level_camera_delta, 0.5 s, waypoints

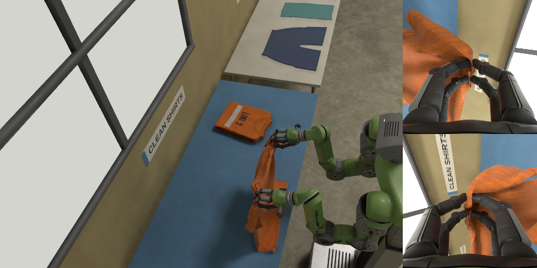R 191 1430 1130, -85 45 28, 41 89 -17, 0, tips 18 -10 144, 18 6 142, -18 7 143, -18 -9 144. L 69 1388 762, -85 44 28, -43 -90 11, 0, tips 19 9 144, 18 -5 142, -18 -8 144, -18 8 144. Base. Camera 2710, -10 76 64, 99 13 0

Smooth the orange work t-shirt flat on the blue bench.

R452554517500500500500t500527484i500465474m500464474r500539471 L452555515499500495500t500473483i500536474m500537472r500461470 B500500500
